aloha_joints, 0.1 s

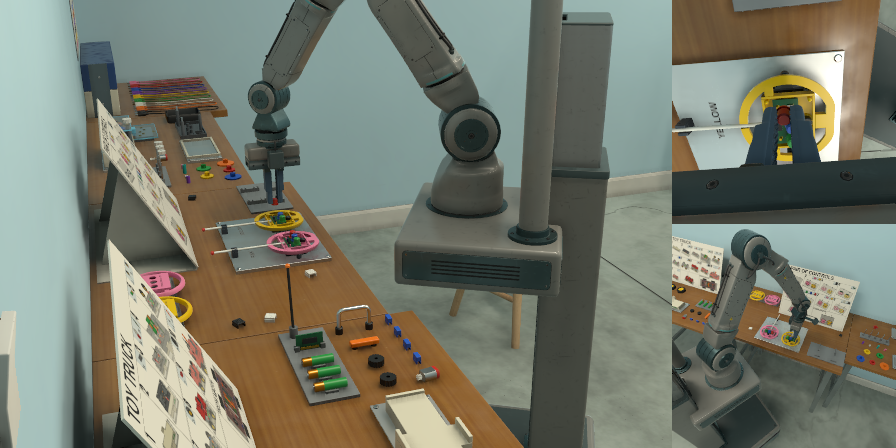R joints -10 26 -14 123 12 32 47, 476 -9 67, 1 0 -100, -86 -51 -1, 11. Torso joints 471. Base. Camera -94 1601 674, 24 -90 -37, -97 -25 -3
[-0.183, 0.457, -0.243, 2.139, 0.208, 0.560, 0.826, 0.10, 0.471, 0.000, 0.000, 0.000]

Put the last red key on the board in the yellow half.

[-0.186, 0.456, -0.238, 2.163, 0.212, 0.541, 0.826, 0.01, 0.471, 0.000, 0.000, 0.000]
